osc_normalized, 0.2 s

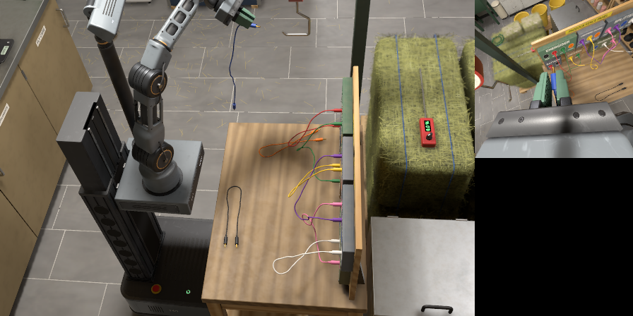R 402 290 612, 83 -20 -52, -23 -97 0, 12. Base. Camera 699 -1162 1812, -17 59 -79, 98 14 -10

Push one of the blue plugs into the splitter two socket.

[0.013, -0.015, 0.058, 0.000, 0.000, 0.000, 0.99, 0.000, 0.000, 0.000]
